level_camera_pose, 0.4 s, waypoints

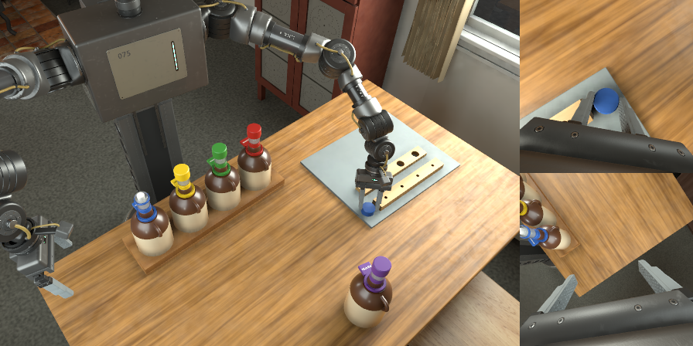R -405 844 464, 24 97 7, 28 0 -96, 110. L 360 1197 883, -5 91 -41, -99 1 14, 42. Base. Camera 1234, 0 76 65, 100 0 0
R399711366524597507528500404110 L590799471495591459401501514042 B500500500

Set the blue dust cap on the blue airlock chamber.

R399711366525597507528500404110 L588795470495591459401501515034
